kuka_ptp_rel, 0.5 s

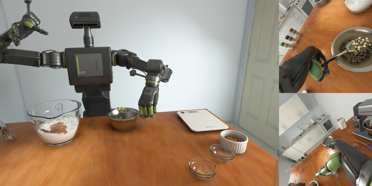R joints 106 61 -51 131 -107 91 -42, 426 -175 424, 58 71 -40, 73 -67 -13, 96, tips 15 -12 123, 21 106 124, 4 106 125, -13 107 122, -28 104 102. L joints 64 48 -50 84 72 -81 -4, 559 289 66, -15 9 -98, -85 50 18, 0, tips 17 -34 107, 19 -54 108, 6 -43 71, -10 -39 107, -21 -40 57. Torso joints 423. Camera 1262 172 383, -95 12 -28, 13 99 -2

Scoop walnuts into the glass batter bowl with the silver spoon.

L: PTP_REL {A1 -0.79, A2 -3.08, A3 4.63, A4 -14.29, A5 13.46, A6 -3.36, A7 -7.24}
